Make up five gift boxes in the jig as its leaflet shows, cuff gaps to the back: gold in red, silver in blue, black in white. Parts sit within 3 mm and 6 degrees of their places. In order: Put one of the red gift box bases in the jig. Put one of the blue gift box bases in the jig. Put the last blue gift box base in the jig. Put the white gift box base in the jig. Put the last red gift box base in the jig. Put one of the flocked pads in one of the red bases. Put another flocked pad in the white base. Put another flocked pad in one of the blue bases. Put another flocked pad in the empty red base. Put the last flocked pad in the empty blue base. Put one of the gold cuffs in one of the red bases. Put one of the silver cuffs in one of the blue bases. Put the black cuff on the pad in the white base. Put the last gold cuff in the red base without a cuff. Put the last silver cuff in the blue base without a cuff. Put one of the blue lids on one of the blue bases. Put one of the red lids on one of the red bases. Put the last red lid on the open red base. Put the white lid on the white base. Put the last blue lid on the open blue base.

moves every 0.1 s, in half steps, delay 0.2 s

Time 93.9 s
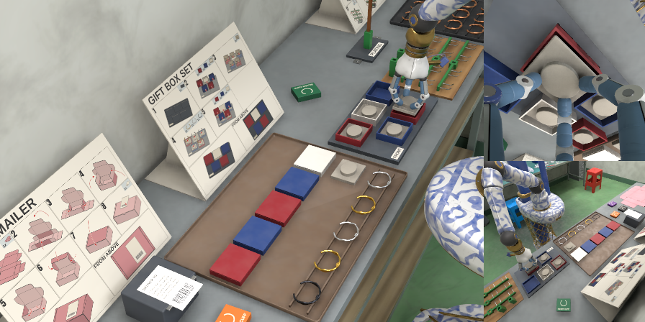C539 R598776651488599498471495404036t500462646i524514646m489506646e636660600

R500508500502500493500
R497510500503500490500
R496510498503500490500
R494510499502500493500
R496510501502500493500
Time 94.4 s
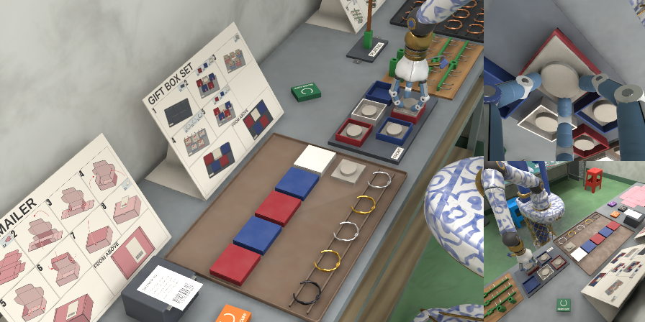C539 R598779651492600500471498404036t500462646i525513646m489506646e634660600

R498510501i491495497m507495496
R497512500i490496496m506497496
R499512498
R499512498
hold
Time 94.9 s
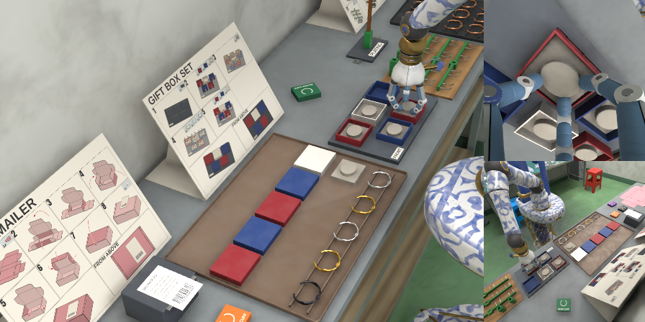C539 R598782651497600501471500404035t500463646i525513646m490505646e630661601

Rm507497497
Rt500503499i494497498m504499498
hold
Rt500498500i503502500m498501500
Rt500496501
Rt500495500i502501499m498501499
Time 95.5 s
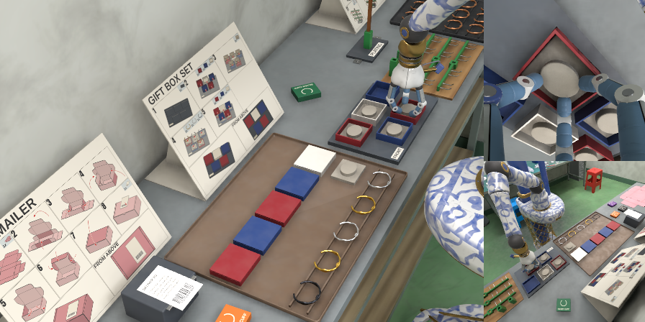C539 R597783651497600501471500404035t500463645i525513646m490506646e629662601

Rt500497500i502501500m498501500
Rt500499500m497502500
Ri501501501m497502501
Rm498501501
Rt500500501
Ri499501501
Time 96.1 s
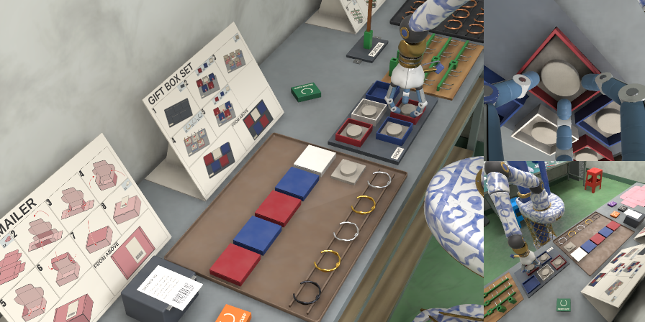C539 R597783651497600501471500404045t500458646i528516646m485509646e629662601

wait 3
R500484500
R498468497i500500499
R484460479
R466464458e476460468
R442476431499500498500i501500500e459460463
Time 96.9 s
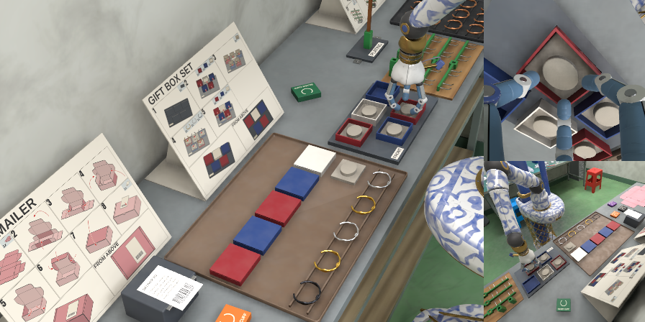C539 R597779650497600501471501404044t500459647i527516647m485508646e630660600

R428486412e452464463
R423494402e447470463
R422498401499500498500
R421500402
R421500402
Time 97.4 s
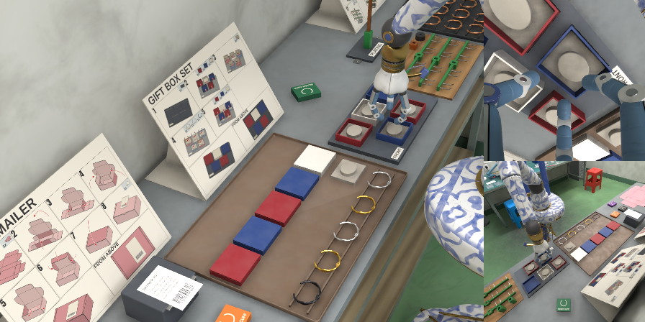C539 R581774630498600501471501404045t500459647i528516646m485508646e619650590

R421500402497500500500
R422500404
R423504405499500498500
R428510412
R448518434
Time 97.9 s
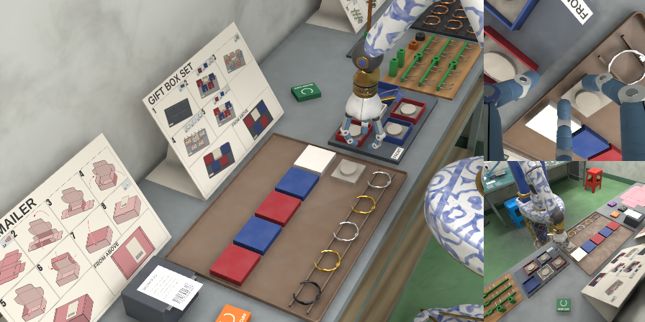C539 R560774604499600501470500404045t500459647i528516646m485508646e604646580

R468520461
R487514482
hold
hold
hold
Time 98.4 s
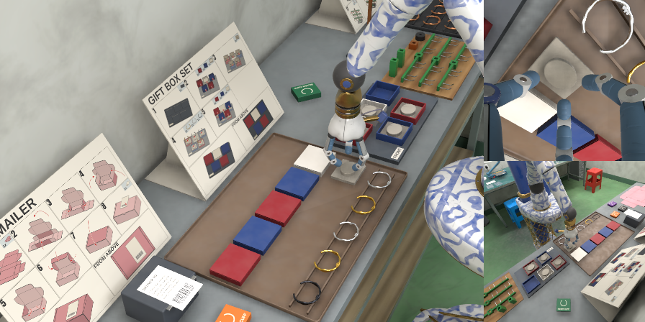C539 R550778591500600500470500404045t500459647i528516646m485508646e593648574

R497514502
R497528502
R496534501
R497530500
R500518500500502500500
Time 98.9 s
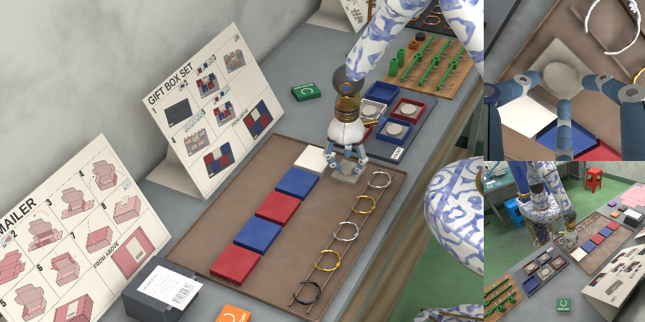C539 R549782591500600500471500404045t500459647i528516646m485508646e592650576

hold
hold
Rt500505499i496498500m504498500
hold
Rt500502500m504498500
Rt500499500i496498500m499500500
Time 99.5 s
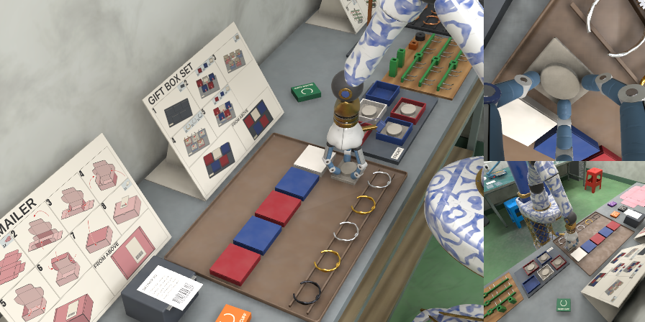C539 R549785591500600500470500405044t500459647i528516646m485508646e589652577

Rt500502500i498499500m502499499
Rt500506499i494497498m506496497
Rt500510498i492495497m510494495
R500498500
R500480500t500508498i492495497m509495495
R502460503
R510444523
R519442545i492494497m508495496
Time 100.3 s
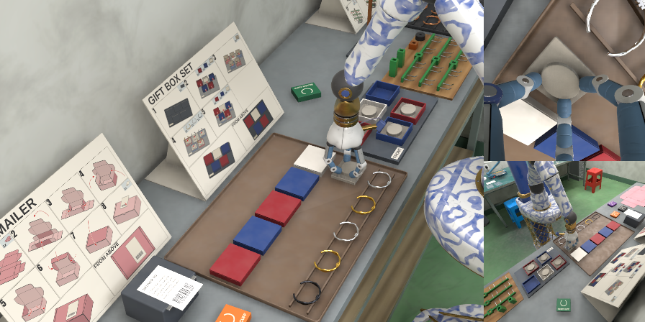C539 R549784591500600500470500405037t500462646i524514646m488507646e590651576

R534458577498500501500
R545478602
R551492617498500501500
R549498618498500504500
R549500618
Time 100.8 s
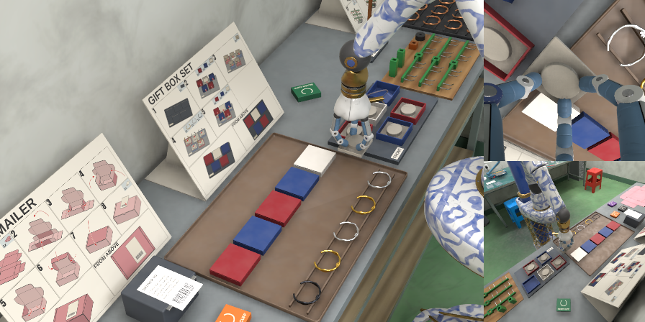C539 R554773603499600500470500405037t500462646i524514646m489507646e602647580

R549500618501500504500
R548500617501500504500
R550500615501500504500
R551500617500500503500
R548500617500500503500
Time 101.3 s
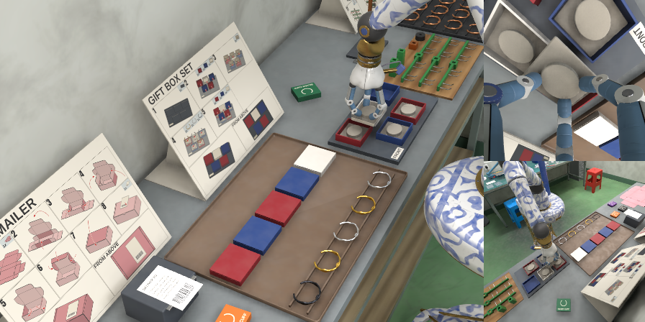C539 R568772638495600498470497405037t500462646i524514646m489507646e615656594

R547502615
R543506606502500503500
R532512581
R519516551
R508512524
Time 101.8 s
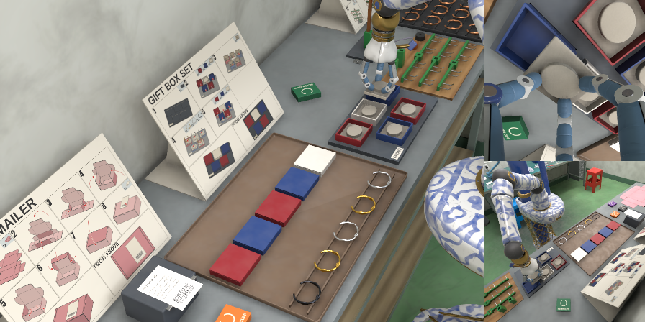C539 R581772668492600497470495405037t500462646i524514646m489507646e622672607

hold
hold
hold
hold
R500500500
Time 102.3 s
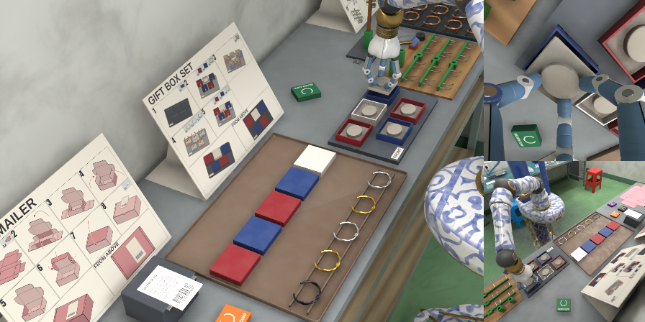C539 R584775675492600498470496405037t500462646i524514646m489507646e622679609

R499504498
R498508494
R498510494
R499508498501502502500
R501506502
R506504501498500501500
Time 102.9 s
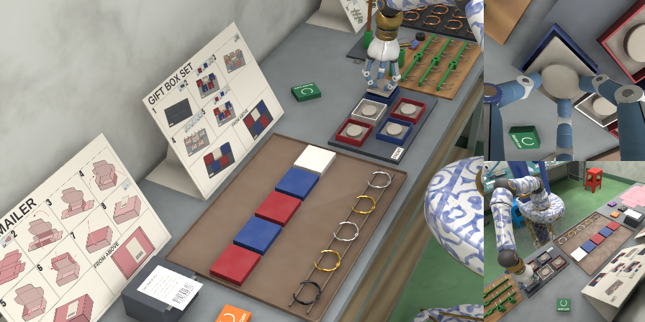C539 R584776674492600498470496405037t500462646i524514646m489507646e622678609

R506504501499500498500
R503508500501500494500
R497510500503500490500
R496510498503500490500
R496512498503500490500
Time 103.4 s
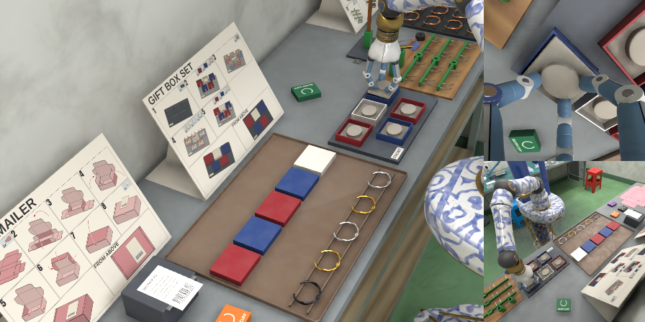C539 R585778674493600498469496405037t500462646i524514646m489507646e622679610

R496512498502500493500t500505499i494497498m505499498
R496514501502500496500t500503500i494498499m506498498
R498510501t500503500i496499500m504498499
R499510498t500499502i503502503m496502503
R499506498t500502501i500500502m499501503
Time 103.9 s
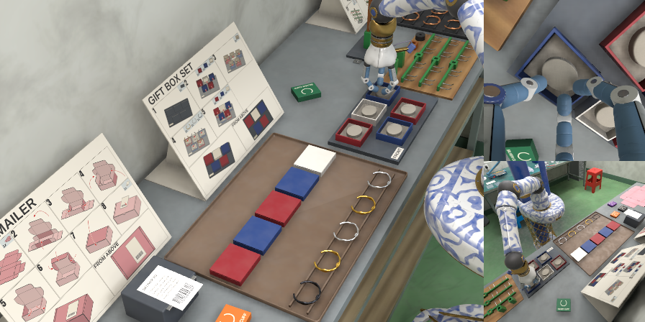C539 R584781674500600500469500405023t500468645i518510644m494503643e617681609

Rt500502501
Rt500504500i498499501m502499501
R500500500t500504500i498498501m503498500
Rt500505500i497498501
Rt500504500i497498500m499500500
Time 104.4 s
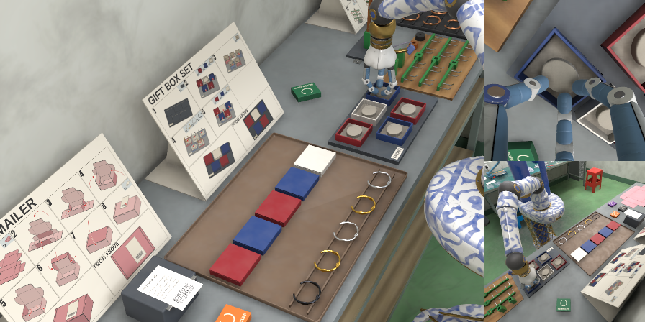C539 R584782674500600501469501405020t500471646i516510646m494503646e617681610

Rt500504500i496498500m499500500
Rt500504500i496498500
R500500500t500502500i506503500m487508500
R498490501t500497500i512507500m484510500
R500476500i514508500
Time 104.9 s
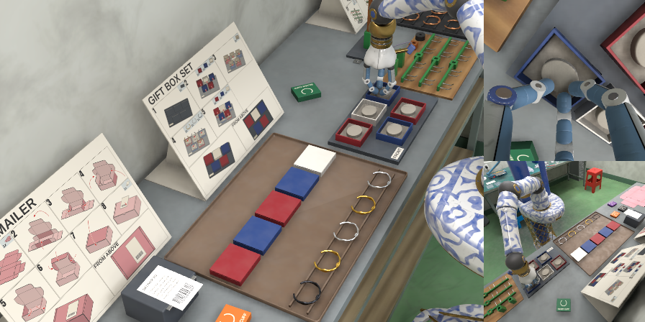C539 R584782674500600500469500405013t500478646i512507646m494503647e617681610

R500464500i507504500
R500462500i501500500
R500476500
hold
Ri499500500
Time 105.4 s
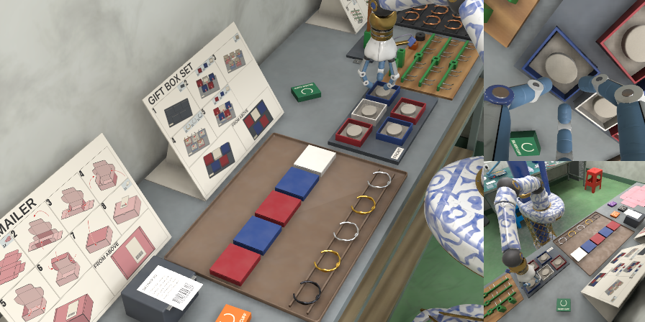C539 R584776674500600500469500405036t500475646i524514646m478513647e618678608

hold
Rt500499501i500500501m499500500
Rt500490504i508505504m492505503
Rt500473505i524514505m475514505
Rt500455502i539522502m461523502
Rt500457497i539523497m460523497
hold
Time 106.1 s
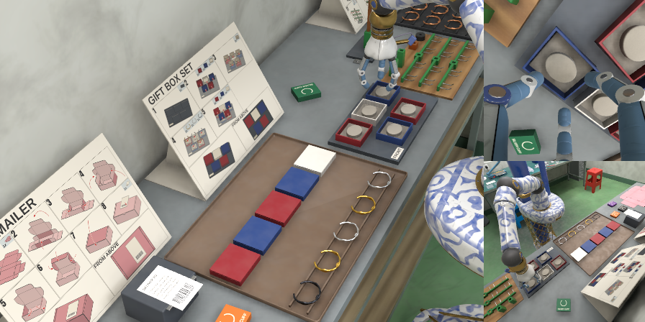C539 R584775674500600500469500405071t500456651i537522651m463521651e618677608

Rt500486496i513508496
hold
Ri502501499
R499500496t500507500i498498499m502499499
R494500479t500513500i492495500m507496500
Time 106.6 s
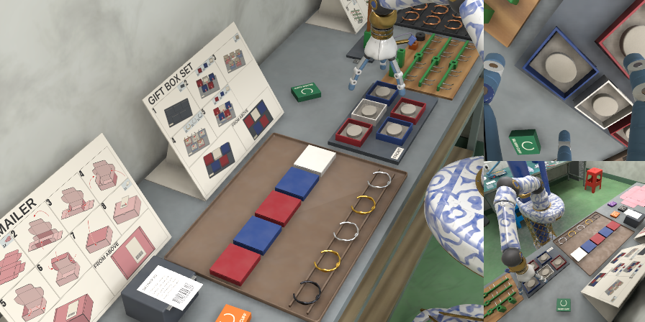C539 R584775674500600500469500405142t500418647i571541647m430541647e618677608

R486498455t500512499i491494499m509495499
R478498424500504500500t500509499i491495499m509495499
R471500396500508500500t500506499i491495499m509495499
R468500381499510498500t500505500i490494500m510494500
R464498377499514498500t500504500i489494500m511494500
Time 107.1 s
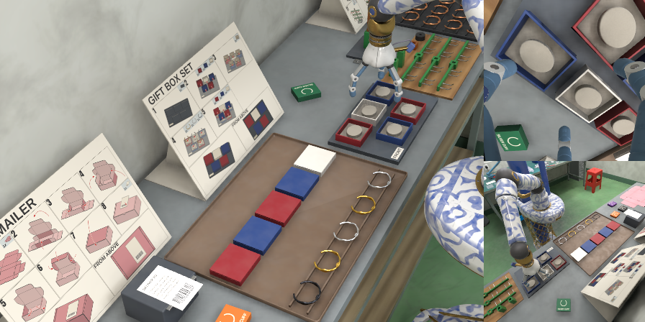C539 R581775665500600501468501405123t500432646i561535647m439535647e618670605

R463498378499516498500t500505500i489494500m511494500
R464500377499518498500t500507500i489494500m510494500
R464500377497520500500t500508500i489494499m510494499
R464500377497522500500t500509500i489494495m510494495
R463500378498522497500t500509500i490494491m510494492
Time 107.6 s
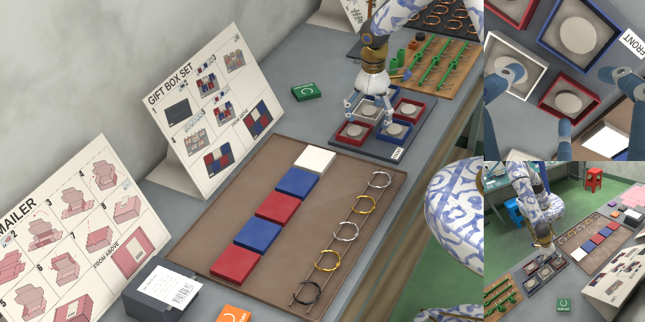C539 R571775630501600501455502411090t500442646i543525646m456526646e611653591

R461500376498522497500t500509500i489493488m511494488
R462498378499522498500t500510498i490494491m511494491
R463498378499522498500t500511492i490494495m510494494
R462500378496524498500t500512489i491495498m509494498
R462502378496524498500t500512489i490494499m509494499
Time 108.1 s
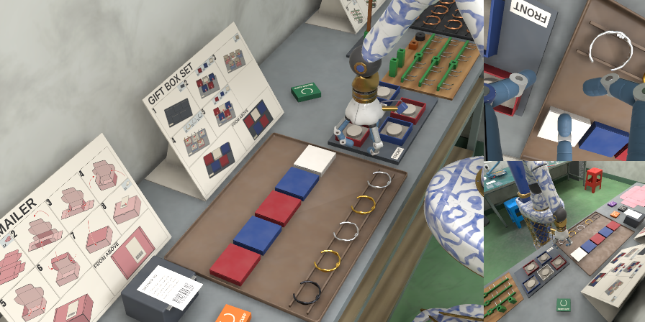C539 R562775598503600500438502422054t500457645i526515634m473516634e600645575

R462500378499522498500t500510494i491495500m510494500
R462500378499520498500t500508497i496498500m505498500
R462500378499520498500t500506499i497498500m504498500
R464500379497520500500t500505500i498499500
R462500378497520500500t500505500
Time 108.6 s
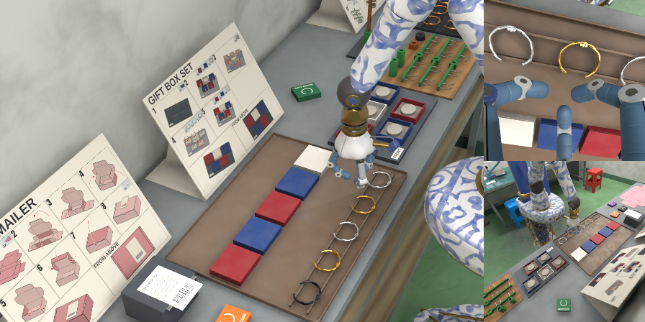C539 R552775565505600499423503436025t500473633i515509633m485509633e590641559

R462500378499518498500t500507500
R462500378499516498500
R464502379497512500500t500505500
R465512384498508501500t500501499i497498498m503498498
R469524396498504501500t500504497i493496495m507496495
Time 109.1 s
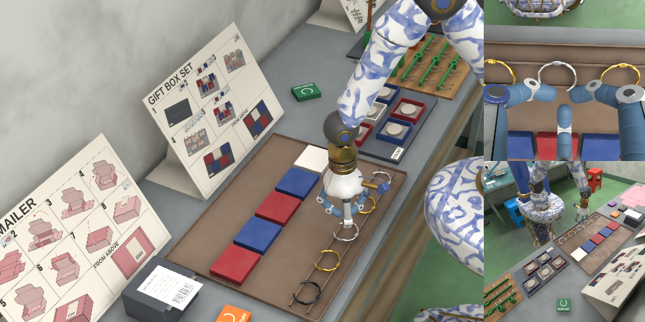C539 R542775533506600497414504450016t500482633i513508633m487508633e582642541

R480536430t500501500i501500500m500500501
R490536467t500501501m498501502
R496522491i504502503
hold
R500500500
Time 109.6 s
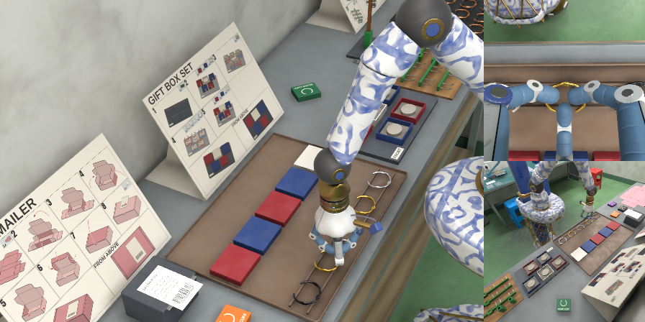C539 R537782513507600497412504452012t500485632i512507632m488507632e573649529

hold
R500504500
R502516499500502500500
R502528499
R502534499
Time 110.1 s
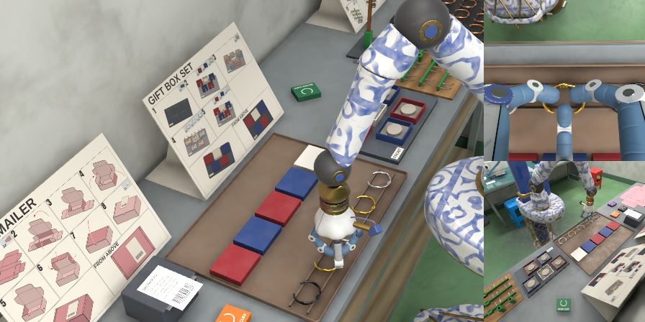C539 R537783513506600496412504452014t500485633i513507633m488507633e572649529

R503532500
R503520500
hold
hold
Rt500501500i499500500m501500500
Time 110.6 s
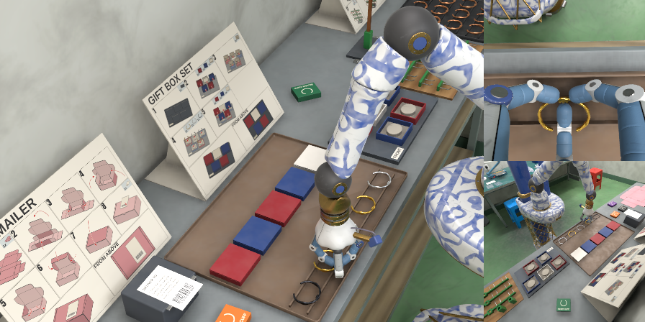C539 R537790513506600496412504453014t500485633i513507633m488507633e568654528

Rt500505500i495498500m504497500
Rt500505500
Rt500505500i495497500m505497500
Rt500500499i499499499m501499499
Rt500502498i496498497m504498497
